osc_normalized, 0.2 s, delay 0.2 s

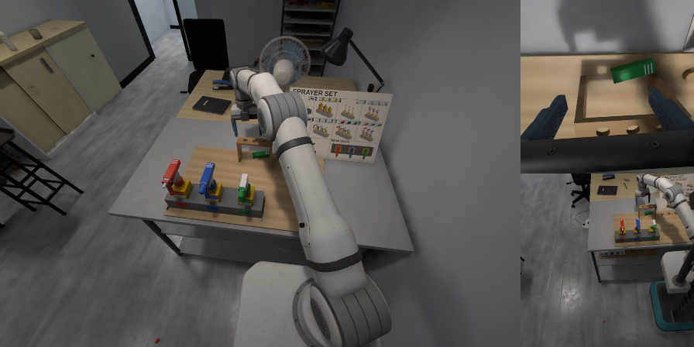R 677 282 912, -18 -9 -98, 8 -99 8, 96. Base. Camera 0 158 1489, 62 7 -78, 11 -99 0

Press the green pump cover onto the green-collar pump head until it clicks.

[-0.033, -0.083, -0.144, 0.017, 0.087, 0.069, -0.75, 0.000, 0.000, 0.000]
